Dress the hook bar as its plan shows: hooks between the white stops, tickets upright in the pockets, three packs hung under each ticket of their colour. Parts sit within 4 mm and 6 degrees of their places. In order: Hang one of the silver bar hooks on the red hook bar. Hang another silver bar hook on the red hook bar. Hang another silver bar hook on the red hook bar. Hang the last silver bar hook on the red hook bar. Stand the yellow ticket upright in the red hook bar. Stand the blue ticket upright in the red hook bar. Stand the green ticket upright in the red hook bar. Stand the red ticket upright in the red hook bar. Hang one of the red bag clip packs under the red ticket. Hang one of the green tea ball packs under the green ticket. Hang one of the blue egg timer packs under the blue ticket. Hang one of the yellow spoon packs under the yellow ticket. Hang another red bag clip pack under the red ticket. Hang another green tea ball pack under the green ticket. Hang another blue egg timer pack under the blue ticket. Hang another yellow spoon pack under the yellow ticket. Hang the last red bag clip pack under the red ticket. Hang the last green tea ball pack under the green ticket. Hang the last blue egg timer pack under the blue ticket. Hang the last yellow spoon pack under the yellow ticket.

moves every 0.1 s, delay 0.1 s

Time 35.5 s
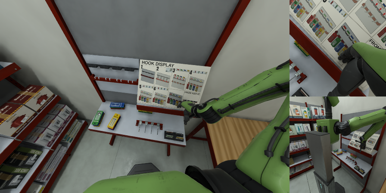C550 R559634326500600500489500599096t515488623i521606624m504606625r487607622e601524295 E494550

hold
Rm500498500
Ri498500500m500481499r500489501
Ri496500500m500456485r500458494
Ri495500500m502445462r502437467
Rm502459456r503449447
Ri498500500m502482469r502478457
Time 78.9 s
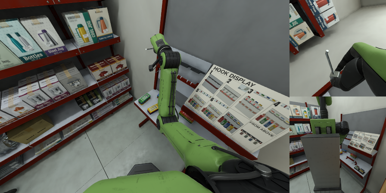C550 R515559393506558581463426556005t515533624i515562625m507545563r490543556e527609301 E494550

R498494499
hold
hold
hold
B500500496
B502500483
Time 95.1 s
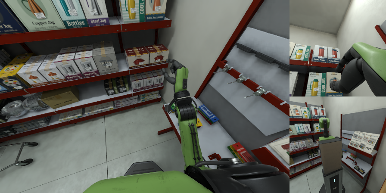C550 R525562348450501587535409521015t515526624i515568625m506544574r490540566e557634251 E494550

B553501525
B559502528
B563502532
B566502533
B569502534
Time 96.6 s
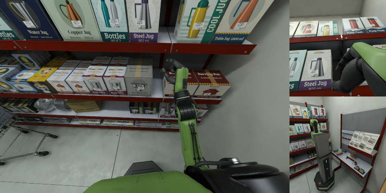C550 R525563348450501587535409521015t515526624i515568625m506544574r490540566e557634250 E494550

B533501516
B525501513
B517501508
B508501504
B502501499
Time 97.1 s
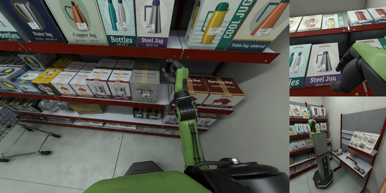C550 R525563348450501587535409521015t515526624i515568625m506544574r490540566e557634250 E494550

B499501495
B499501489
B500501482
B500501475
B500501467
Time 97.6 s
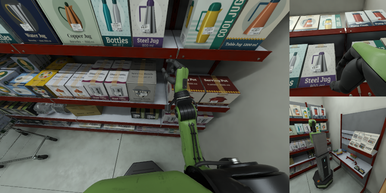C550 R525563348450501587535409521015t515526624i515568625m506544574r490540566e557634250 E494550

B500501461
B500501456
B500501450
B501501445
B501501440
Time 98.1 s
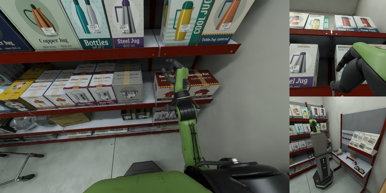C550 R525562348450501587535409521015t515526624i515568625m506544574r490540566e557634252 E494550

B500501435
B500501431
B501501428
B501501424
B501501421
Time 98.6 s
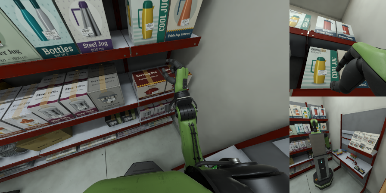C550 R525562348450501587535409521015t515526624i515568625m506544574r490540566e557634250 E494550

B501501418
B501501416
B501501414
B501501414
B501501413
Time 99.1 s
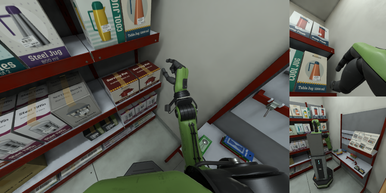C550 R525563348450501587535409521015t515526624i515568625m506544574r490540566e556634252 E494550

B501501413
B501501413
B501501414
B501501415
B501501418
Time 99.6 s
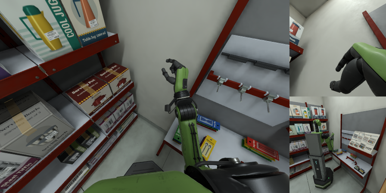C550 R525562348450501587535409521015t515526624i515568625m506544574r490540566e557634250 E494550

B501501420
B502501423
B502502426
B501502429
B501502433
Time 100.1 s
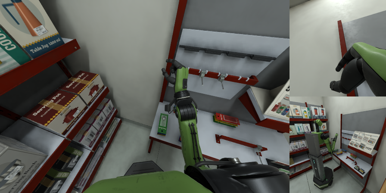C550 R525563348450501587535409521015t515526624i515568625m506544574r490540566e557634250 E494550

B501502440
B502502444
B502502449
B502502453
B501502458
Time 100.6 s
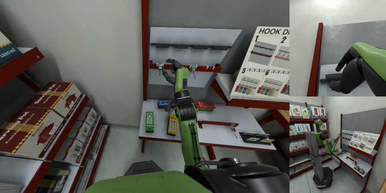C550 R525563348450501587535409521015t515526624i515568625m506544574r490540566e557634250 E494550

B501502465
B501502472
B501502478
B501502484
B501502491
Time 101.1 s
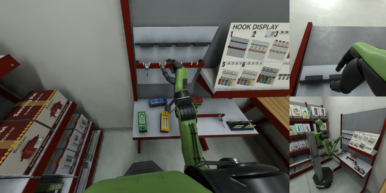C550 R525562348450501587535409521015t515526624i515568625m506544574r490540566e557634250 E494550

hold
hold
hold
B500500500 E496499
E476493
E445482
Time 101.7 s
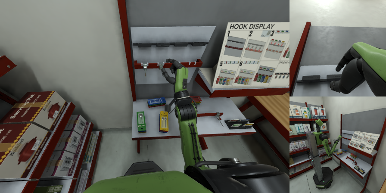C550 R524563348449501586534409521015t515526624i515568625m506544574r490540566e557634251 E494550

E412472
E390465
E384463
E399468
E431478
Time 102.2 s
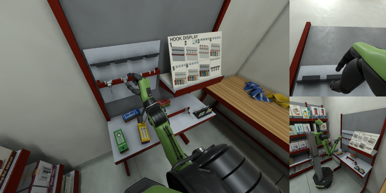C541 R466566343415501553521409535015t515526624i515568625m506544574r490540566e541638273 E466541

hold
hold
hold
hold
hold
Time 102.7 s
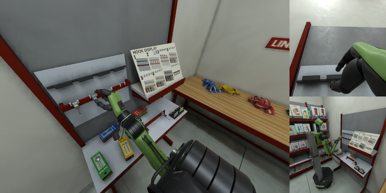C538 R446567335407501537514409538015t515526624i515568625m506544574r490540566e532639279 E456538

hold
R501504499499499499500
R502509499497497498500
R504518500493495496500
R505527501489494495500
R506534502487493493500
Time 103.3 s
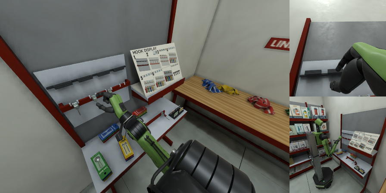C538 R448575334405509530507412547015t515526624i515568625m506544574r490540566e541638280 E456538

R507538504485494492500
R507539507484495492500
R508538509484497492500
R509538511484498492500
R511539513484499492500
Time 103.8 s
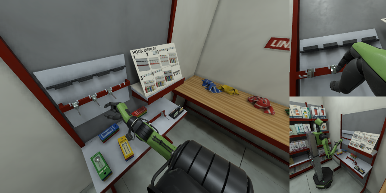C538 R452596338406529517490429570015t515526624i515568625m506544574r490540566e559631284 E456538

R513541516483501492500
R516541519483503492500
R518541521483504492500
R521540522483506492500
R524539524484508492500
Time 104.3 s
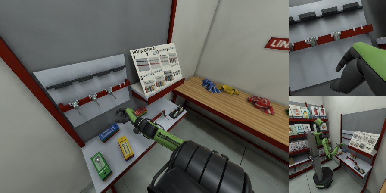C538 R461618348412546510487456589015t515526624i515568625m506544574r490540566e572622290 E456538

R527537525485509492500
R529535526486510493500
R531532527487512494500
R533530527488513494500
R535528528489513494500
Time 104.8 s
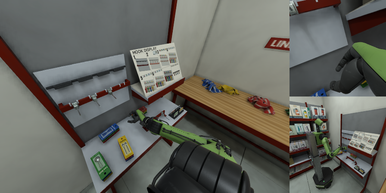C538 R477637362420559512501482598015t515526624i515568625m506544574r490540566e580612297 E456538

R537525528490514494500
R539522528491515495500
R541519529492516495500
R542518528493516495500
R542515527495516496500
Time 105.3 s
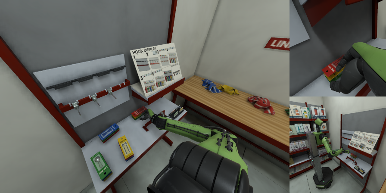C538 R501650379432569524530497595015t515526624i515568625m506544574r490540566e586601303 E456538

R543513527496517496500
R545511526497517496500
R546509524497517497500
R547508521498517497500
R546509517498516497500
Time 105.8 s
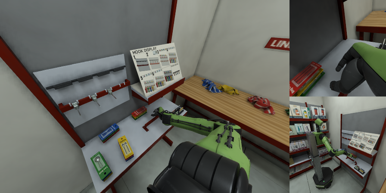C538 R526655393446574539558499582015t515526624i515568625m506544574r490540566e588593308 E456538

R542510513499515497500
R539510509499513497500
R533511503499511498500
R527511500499509498500
R520510498499506499500
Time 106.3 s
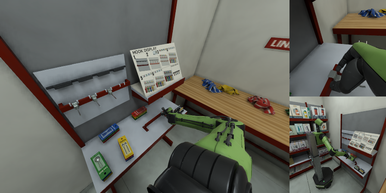C538 R544661396457577547572499569015t515526624i515568625m506544574r490540566e590591308 E456538

R513507498499504499500
R507503499
R502501499
hold
hold
hold
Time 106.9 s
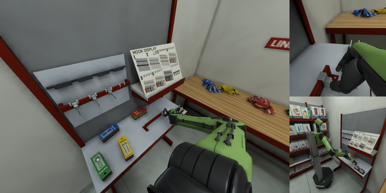C538 R548663396459578548575499567015t515526624i515568625m506544574r490540566e590591307 E456538

R498504503
R496508505
R494511507
R493512508500500500500
R493511507
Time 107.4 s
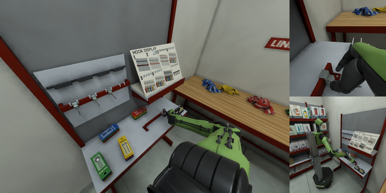C538 R545667398459578547575499567015t515526624i515568625m506544574r490540566e586600305 E456538

R495508506500500500500
R496506504
R497505503
R498502502500501500500
hold
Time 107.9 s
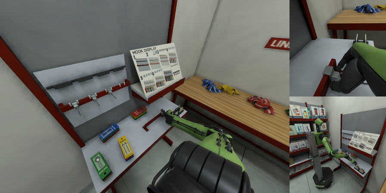C538 R543671400459578547575500566015t515526624i515568625m506544574r490540566e582606304 E456538

R500499499500500500500
Rt500504500i499497500
R500500500t500505500i499496500
Rt500505500i500495500
Rt500504500i501495500
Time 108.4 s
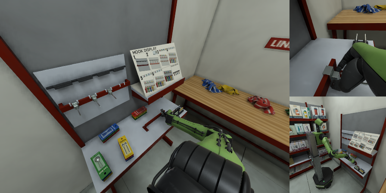C538 R543671400459578547575500566009t515530624i515565625m506544574r490540566e582605304 E456538

Rt500504500i501495500
Rt500504500i500495500
Rt500502499i500498499
Rt501506498i501494498m500500498r500500499
Rt501508497i501492497m500500497r500500497
